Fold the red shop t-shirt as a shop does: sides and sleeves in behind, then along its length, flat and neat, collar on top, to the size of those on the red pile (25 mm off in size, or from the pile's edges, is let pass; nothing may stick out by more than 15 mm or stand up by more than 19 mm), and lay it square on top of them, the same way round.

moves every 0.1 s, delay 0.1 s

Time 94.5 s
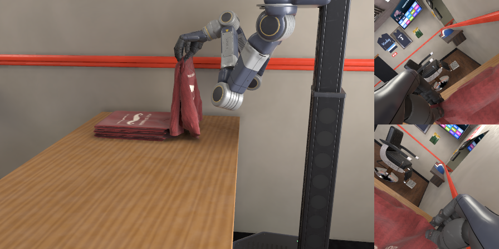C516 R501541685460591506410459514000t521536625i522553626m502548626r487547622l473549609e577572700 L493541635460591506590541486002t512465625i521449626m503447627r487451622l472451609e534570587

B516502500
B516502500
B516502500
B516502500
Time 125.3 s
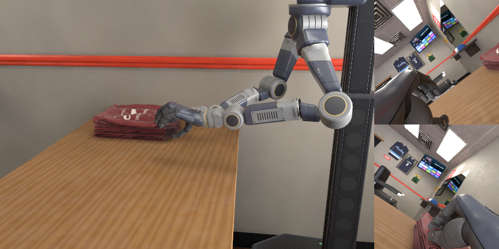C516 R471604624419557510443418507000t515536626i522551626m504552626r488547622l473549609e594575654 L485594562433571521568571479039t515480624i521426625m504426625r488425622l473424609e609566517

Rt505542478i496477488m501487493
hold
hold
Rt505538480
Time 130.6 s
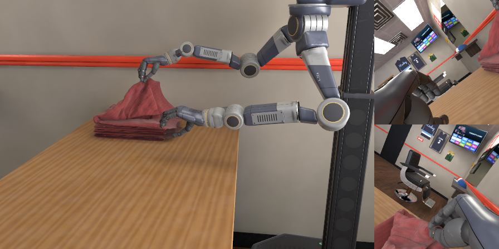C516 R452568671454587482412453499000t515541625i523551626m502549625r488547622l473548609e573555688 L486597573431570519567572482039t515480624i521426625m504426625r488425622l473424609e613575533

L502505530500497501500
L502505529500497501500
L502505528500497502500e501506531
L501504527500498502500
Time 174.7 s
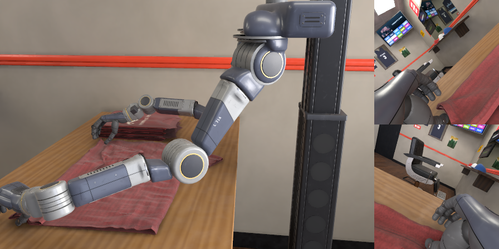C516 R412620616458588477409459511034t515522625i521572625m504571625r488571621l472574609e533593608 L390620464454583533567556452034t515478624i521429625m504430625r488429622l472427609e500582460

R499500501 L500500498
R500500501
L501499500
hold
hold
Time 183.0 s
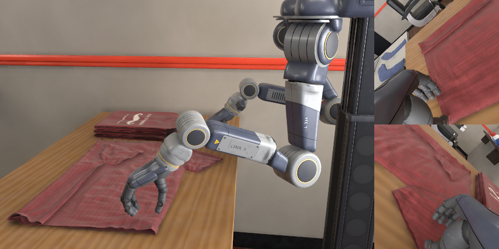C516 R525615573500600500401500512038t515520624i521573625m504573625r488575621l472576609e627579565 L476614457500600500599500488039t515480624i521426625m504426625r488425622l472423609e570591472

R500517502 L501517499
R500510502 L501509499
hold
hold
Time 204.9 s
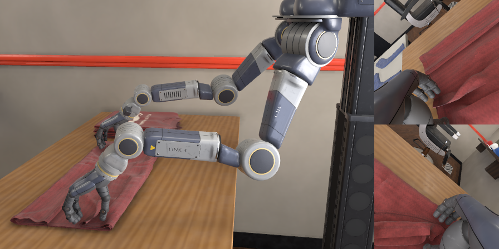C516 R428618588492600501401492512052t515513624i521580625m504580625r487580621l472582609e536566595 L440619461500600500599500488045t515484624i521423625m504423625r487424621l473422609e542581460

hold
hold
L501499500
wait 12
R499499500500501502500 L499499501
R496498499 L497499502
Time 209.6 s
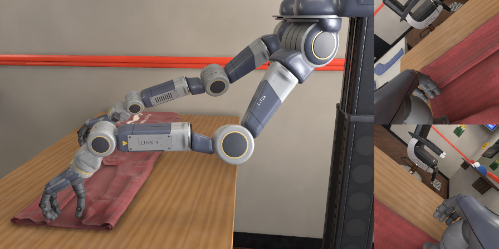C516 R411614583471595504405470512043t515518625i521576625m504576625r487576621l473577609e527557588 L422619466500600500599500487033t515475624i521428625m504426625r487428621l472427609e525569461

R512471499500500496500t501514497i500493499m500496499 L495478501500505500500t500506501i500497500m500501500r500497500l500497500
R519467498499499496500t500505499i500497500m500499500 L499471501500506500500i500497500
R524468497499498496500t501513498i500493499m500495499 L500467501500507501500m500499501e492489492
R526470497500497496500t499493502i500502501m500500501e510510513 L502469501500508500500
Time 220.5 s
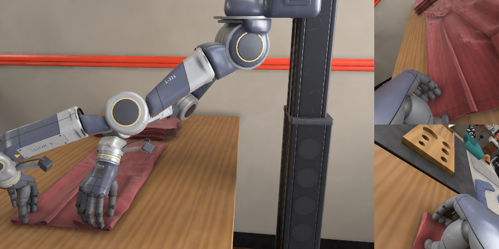C516 R449622463500600500467500406038t515520624i521573626m504574625r487574621l473576609e496569554 L398623469500600500508500400038t515480624i521427625m504427625r487426621l472424609e469552453

R501503501 L503504501
R501503501i501501499 L503505501
Rt501500500 Lt499500500m499499500
R501503501 L503504501i500499501
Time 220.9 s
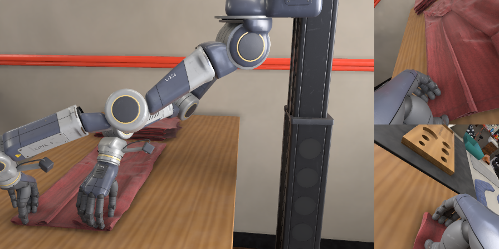C516 R449622463500600499467499406039t515520624i521573625m504573625r487574621l473576609e496569554 L398623469500600500508500400038t515480624i521427625m504427625r487426621l472424609e468550453

Ri500501500 L503503500
Lt499500500
Rt500502500i500502501r500497500l500496500
Rt500506500i500499501m500499500r500495500l500495500
Rt501511499i500496500m500497500l500495500
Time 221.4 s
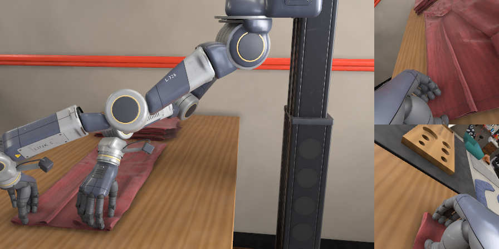C516 R449622463500600499467499406036t515522624i521573625m504573625r487571621l473572609e496569554 L398623469500600500508500400038t515480624i521427626m504426625r487426621l472424609e468551453

Rt501511498i500495499r500497500 Li500498500
Rt501515497i500492499m500494499r500497500l500497500 Lt500496500i500506500m500504500r500505500l500505500
Rt502523492i499487497m500491498r500496500l500497500 Lm500505500
R502503502t503528488i499484495m500490497l500496500 Lt500496500r500505500l500505500
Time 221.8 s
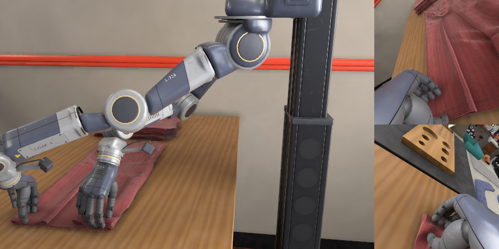C516 R449623463500600499467500406006t516542619i521562623m504565624r487566621l473569609e496569554 L398623469500600500508500400032t515478624i521431626m504430625r487430621l472429609e468551453

Rt503523490i499485496m500491498r500496500l500496500 Lt500496500i500507499m500505500r500505500l500505500
R501502501t502514494i500489497m500493499r500496500l500495500 Lt500496500i500507499m500505500r500505500l500505500
Rt502514494i500487496m500494499r500495500l500495500 Lt500496500i500506500m500505500r500505500l500505500
R501503501t502516492i500486495m500493498r500495500l500495500 L503503501t500495500i500505500m500505500r500505500l500505500
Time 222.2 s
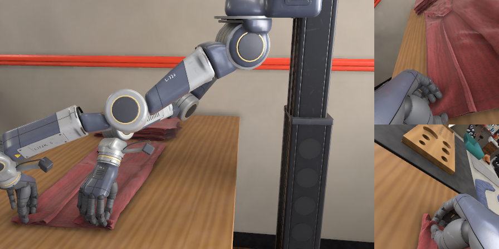C516 R449623463500600499467499406000t517547618i521560624m504560623r487562621l473564609e496569554 L398623469500600500508500400026t515476624i521436625m504435625r487435621l472434609e468551453

Rt502517492i500485495m500493498 Lt500495500i500505500m500505500r500505500l500505500
Rr500497500l500497500 L503504500t500494500i500507500m500505500r500505500l500505500
Rt502518491i499484495m501492498 L503504500t500494500i500507500m500505500r500505500l500505500
Ri498483494r500498500l500498500 Lt500493500i500507500m500505500r500505500l500505500
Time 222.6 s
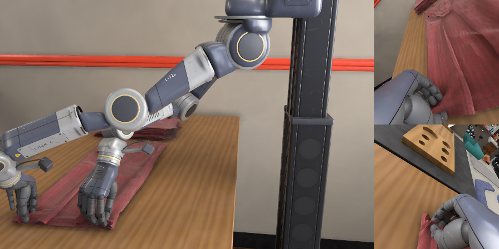C516 R449623463500600499467499406000t517547619i522560624m504559624r487558621l473560609e496569554 L398623470500600500508500400017t515472625i521441626m504440625r487441622l472440609e468550453

Rt502519490m501492497r500498500l500498500 Lt500493500i500508499m500505500r500505500l501505500
Rt502520490i499482494m500492497r500497500l500498500 Lt500492500i500509499m500506500r500505500l501505500
Ri500482493 Lt500492499i500508498m500506499r500505500l500505500
Rt503521489m500491497l500498500 L503504500t500497499i500508498m501506499r500505500l500505500
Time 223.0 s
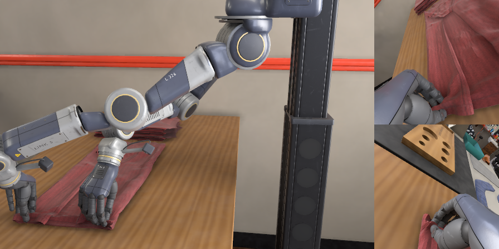C516 R449623463500600499467499406000t517546620i520560625m504558624r487555621l473557609e496569554 L398622469500600500508500400007t515469626i522448626m503446626r487448622l472447609e468550453

Rt503522488i500481492r500498500 Lm501507499r500505500l500505500
R501503501 Li499502499r500504500
Rm501491496 Lt500492498i499503499m500502499
R502504501l500499500 Lt502477493i498510496m500504497
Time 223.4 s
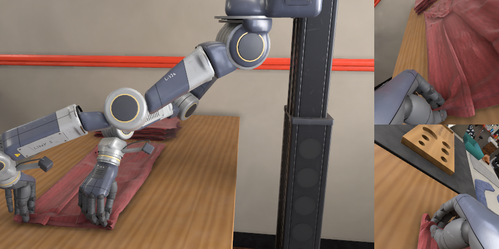C516 R449623463500600499467499406000t517546620i521560625m504557625r487553621l473556609e496569554 L398623470500600500508500400005t515470625i521451625m504449626r487453622l472451609e468550453

Lt504465486i498516493m500508495
Lt505458480i497521489m501511494
Li498521490
hold
hold
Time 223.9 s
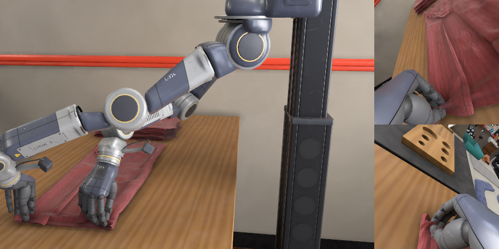C516 R449623463500600499467499406000t517546620i521560625m504557625r487553621l473555609e496569554 L398623469500600500508500400002t514467625i521450625m505449626r487453622l472451609e468550453

hold
Li498522489
L504504501
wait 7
Rt502523488
hold
Ri499480492
Rm500490496r500499500
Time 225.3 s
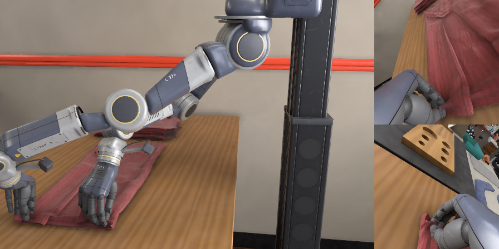C516 R449623463500600499467499406000t518547620i522560625m504557625r487553621l473555609e496569554 L398623469500600500508500400002t514467625i521450625m505449626r487453622l472451609e468551453

hold
R502505502t502524487l500499500
Ri496481492m501490495r500499500
R502504503
R503501505 L504501504
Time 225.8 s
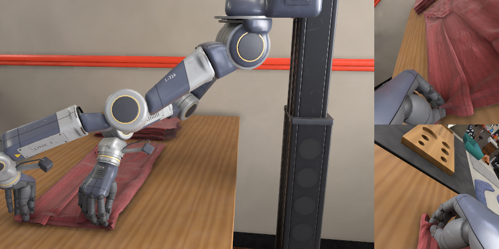C516 R449623463500600499467499406000t516547621i523558625m504557625r487552622l473554609e496569554 L398623469500600500508500400002t514467625i521450625m505449626r487453622l472451609e468551453

R503497508 L504497507
R503493510i497480492 L505493509
R503489512501499500500r500499500l499499500 L505488511
R504486513 L505486512
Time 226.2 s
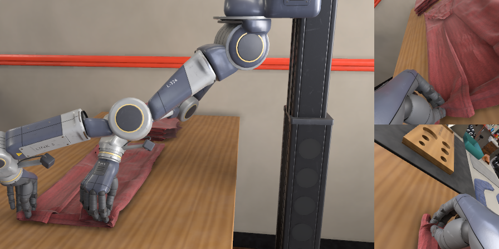C516 R449619467500600500467500405000t515547621i519559626m505556625r487552622l472554609e497571558 L399619473500600500508500400002t514467625i521450625m505449626r487453622l472451609e472556452

R504484512 L504485513
R503485512i501479491m500490495 L504484513
R503486513 L504485513
R503487512 L503486512
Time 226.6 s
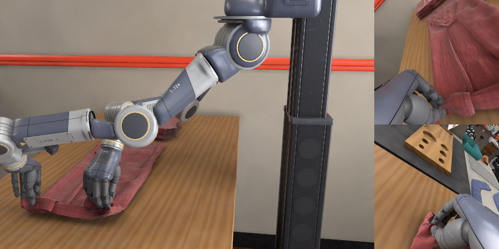C516 R450614472500600500467500405000t515547621i519559626m504556625r487551622l472553609e497572562 L400614478500600500508500400002t514467625i521450625m505449626r487453622l472451609e474560453

R503487511t504525486 L503488511
R503489509 L503490509
R502492507 L503492507
L502495504
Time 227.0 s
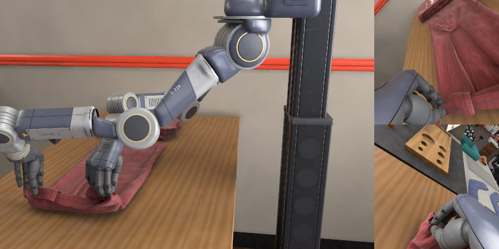C516 R451609476500600500467500405000t515547621i519559626m504556625r487551622l472553609e498573565 L400609482500600500508500400002t514467625i521450625m505449626r487453622l472451609e475561453

hold
hold
R501499501
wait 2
L500499501
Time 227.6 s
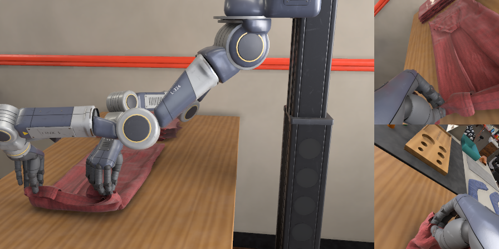C516 R451609476500600501467501405000t515547621i519559626m504556625r487551622l472553609e498573565 L400609482500600500508500400002t514467625i521450625m505449626r487453622l472451609e475561453

R501499502
hold
hold
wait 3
R502494506 L502494506499499500500
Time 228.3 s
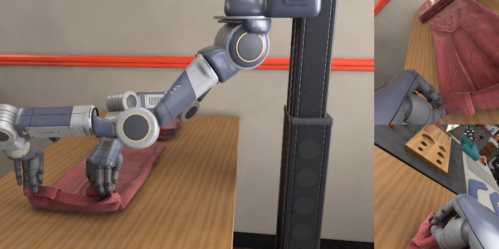C516 R451609476500600501467501405000t515547621i519559626m504556625r487551622l472553609e498573565 L400609482500600500508500400002t514467625i521450625m505449626r487453622l472451609e474560454

R503488512 L503488512
R504483517 L504483518
R504480520 L504479521500499500500
R504477522500501500500 L504477523
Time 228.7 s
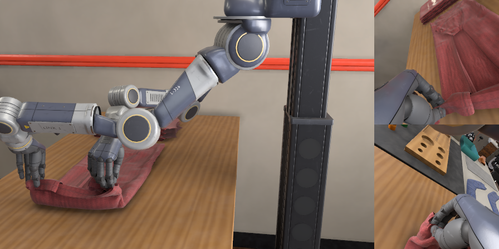C516 R452603481500600500467500405000t515547621i519559626m504556625r487551622l472553609e499574569 L401604487500600499509499400002t514467625i521450625m505449626r487453622l472451609e475561455

R505476523 L505475524
R505475525 L505474525500499500500
R504474526500501500500 L504473527
R504474526 L504474526500499500500
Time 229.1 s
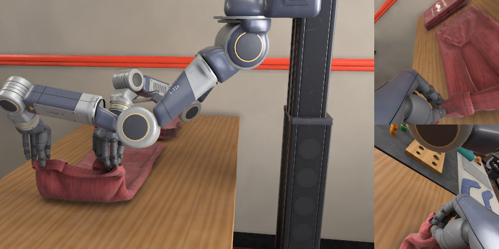C516 R453593492500600500466500406000t515547621i519559626m504556625r487551622l472553609e499575575 L402593498500600499511499401002t514467625i521450625m505449626r487453622l472451609e473561459

R505475525 L504475525
R505477522 L505477523
R504479520500501499500 L504479521500499500500
R503482517 L503482517
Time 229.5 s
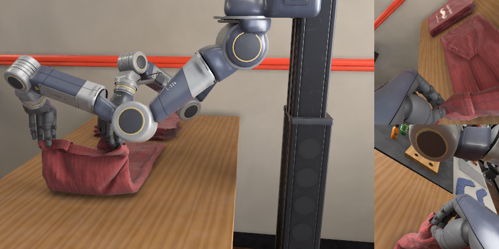C516 R455582502500600500465500406000t515547621i519559626m504556625r487551622l472553609e499575578 L404583508500600499512499401002t514467625i521450625m505449626r487453622l472451609e471558463

R503486513 L503486514
R502493507 L502492508
R502497502e497497504
hold
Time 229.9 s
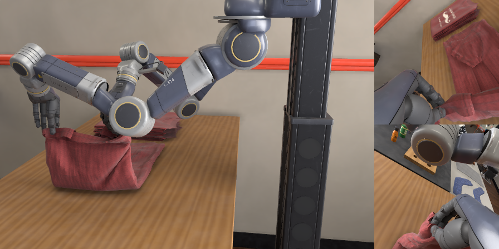C516 R456578506501600500465500406000t515547621i519559626m504556625r487551622l472553609e498574580 L404578513500600499512499401002t514467625i521450625m505449626r487453622l472451609e470557464

R501500500
hold
hold
R501500500
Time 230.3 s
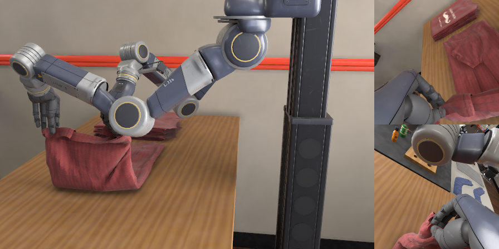C516 R456578506501600500465500406000t515547621i519559626m504556625r487551622l472553609e498574580 L404578513500600499512499401002t514467625i521450625m505449626r487453622l472451609e470557464

hold
R501500500
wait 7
B500499500
B500497500
B500495500
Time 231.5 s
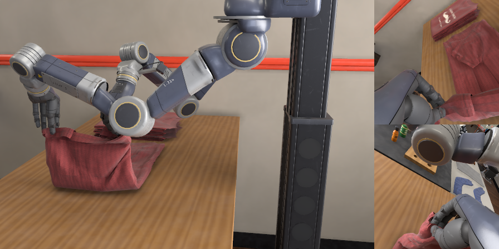C516 R456578507501600500465500406000t515547621i519559626m504556625r487551622l472553609e498574581 L404578513500600499512499401002t514467625i521450625m505449626r487453622l472451609e470557465

L502499501 B500494500
B500494500
B499493500
B499491500
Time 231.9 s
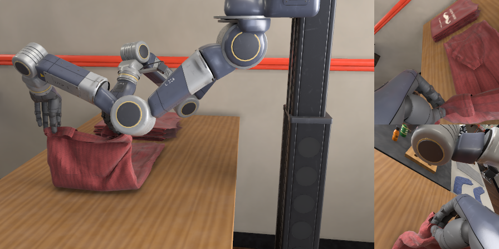C516 R456578510501600500465500406000t515547621i519559626m504556625r487551622l472553609e498574584 L405578517500600499512499401002t514467625i521450625m505449626r487453622l472451609e470557467

B500490500
B500489500
B500488500
B499487500
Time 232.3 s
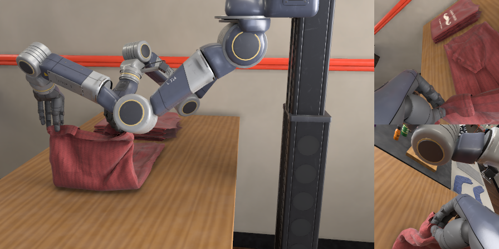C516 R457578515501600500465500406000t515547621i519559626m504556625r487551622l472553609e499574588 L405578522500600499512499401002t514467625i521450625m505449626r487453622l472451609e471557472

B499486499
B500486499
B500485500
B499484500
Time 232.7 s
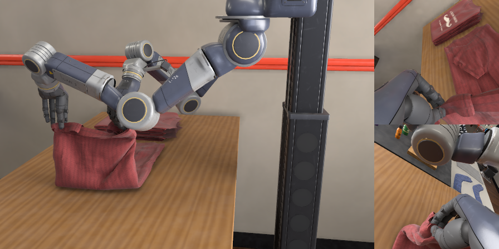C516 R458578521501600500465500406000t515547621i519559626m504556625r487551622l472553609e500574595 L406578527500600499512499401002t514467625i521450625m505449626r487453622l472451609e472557479

B499484500
B500484500
B500484500
B499483500
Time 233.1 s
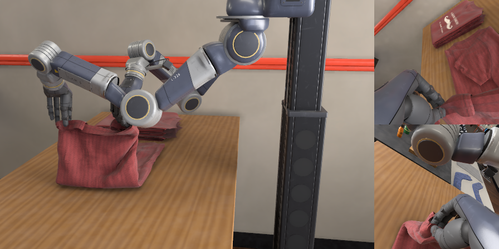C516 R459578528501600500465500406000t515547621i519559626m504556625r487551622l472553609e501574602 L407578535500600499512499401002t514467625i521450625m505449626r487453622l472451609e473557486

B499483500
B500483500
B500484500
B499484500
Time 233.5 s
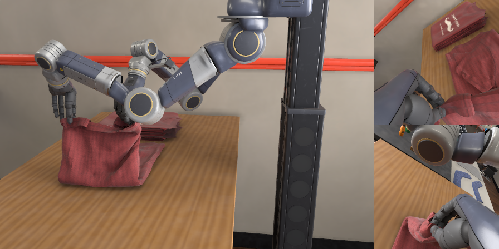C516 R460578535501600500465500406000t515547621i519559626m504556625r487551622l472553609e502574609 L409578542500600499512499401002t514467625i521450625m505449626r487453622l472451609e474557493

B499484499
B500485499
B500486500
B499486500
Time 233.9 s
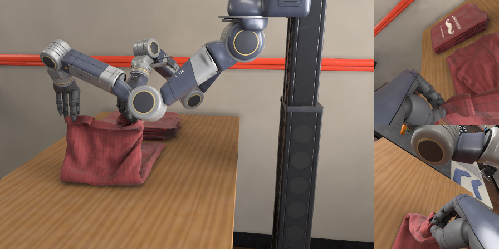C516 R461578542501600500464500407000t515547621i519559626m504556625r487551622l472553609e504574616 L410578549500600499512499401002t514467625i521450625m505449626r487453622l472451609e475557500

B499486500
B500487500
B500489500
B500490500
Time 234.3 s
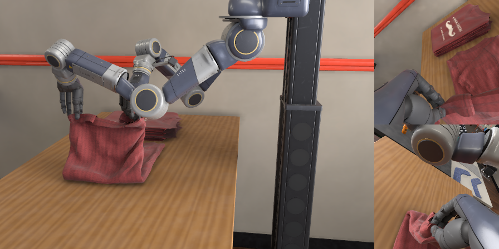C516 R462578548501600500464500407000t515547621i519559626m504556625r487551622l472553609e505574621 L411578555500600499512499401002t514467625i521450625m505449626r487453622l472451609e476557505

B500490500
B500491500
B499493500
B499494500
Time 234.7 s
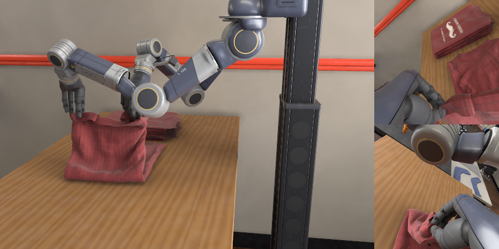C516 R462578551501600500464500407000t515547621i519559626m504556625r487551622l472553609e505574625 L411578558500600499512499401002t514467625i521450625m505449626r487453622l472451609e477557509

B500495500
B500496500
hold
hold
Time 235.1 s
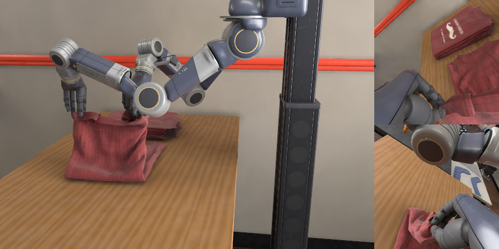C516 R463578553501600500464500407000t515547621i519559626m504556625r487551622l472553609e506574627 L411578560500600499512499401002t514467625i521450625m505449626r487453622l472451609e477557511

hold
hold
hold
hold
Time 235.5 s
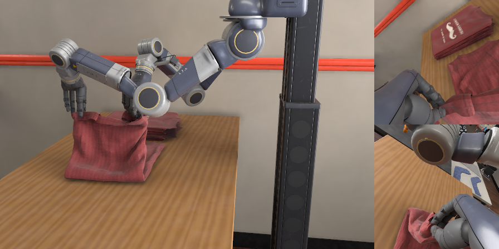C516 R463578553501600500464500407000t515547621i519559626m504556625r487551622l472553609e506574627 L411578560500600499512499401002t514467625i521450625m505449626r487453622l472451609e477557511

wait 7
R502502506 L502502506
R503505512 L503505512
R503507517 L504507517
R504508520 L505508519
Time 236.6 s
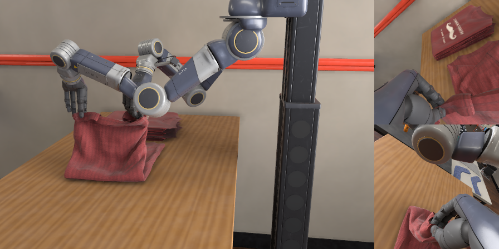C516 R463580556501600500464500407000t515547621i519559626m504556625r487551622l472553609e509576629 L412580563500600499512499401002t514467625i521450625m505449626r487453622l472451609e477558513

R504510522 L505510522
R504512524 L505512523
R504514525 L505514524
R504516525 L505515524501500501500
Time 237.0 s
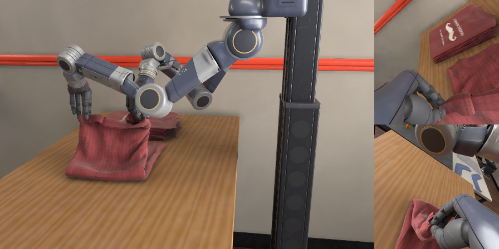C516 R465585566501600500464500407000t515547621i519559626m504556625r487551622l472553609e517581633 L414585573501600499512499401002t514467625i521450625m505449626r487453622l472451609e478559517

R504517525501500501500 L505516525
R504518525 L505518525
R504519525 L505519524
R504520524 L505520523
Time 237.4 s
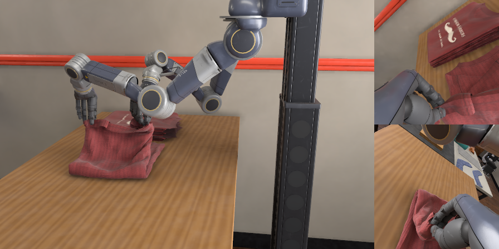C516 R466593577500600500464500407000t515547621i519559626m504556625r487551622l472553609e528585635 L415593584500600500512500401002t514467625i521450625m505449626r487453622l472451609e480561523

R504521522 L504521522
R504522521 L504521521
R503521520 L504521519
R503520518 L504520517
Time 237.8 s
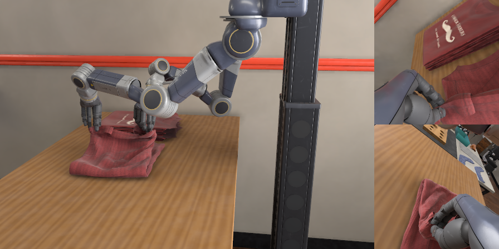C516 R467602587500600500464500407000t515547621i519559626m504556625r487551622l472553609e538588633 L417602594500600500512500401002t514467625i521450625m505449626r487453622l472451609e481562528

R503519515 L504519515
R502518513 L503517513
R502515511 L503514511
R502512508 L502511508
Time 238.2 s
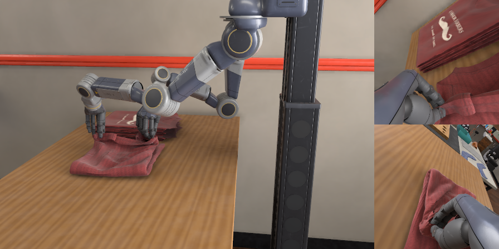C516 R468611594500600500464500407000t515547621i519559626m504556625r487551622l472553609e544590631 L418611600500600500512500401002t514467625i521450625m505449626r487453622l472451609e482561532

R501506504500501500500 L502506504
R501501501
hold
hold
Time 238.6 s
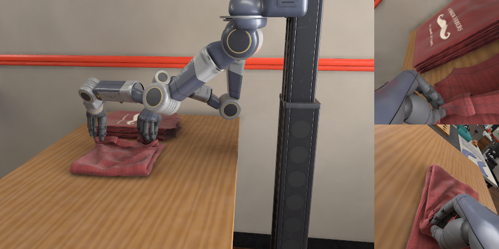C516 R468613596500600500464500407000t515547621i519559626m504556625r487551622l472553609e545590631 L418613602500600500512500401002t514467625i521450625m505449626r487453622l472451609e482561533

hold
hold
L501499499
R501499499
hold
L501499499
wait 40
L501500500
R501500500t503517491i501485494m501495497r500504501l499504501 Lt504467486i499515493m499506496r500496500l499496501
R501501500t501494501i501502499m500508500r499516501l498514502 L501500500t502490496i500495500m499490500r499482502l497485502
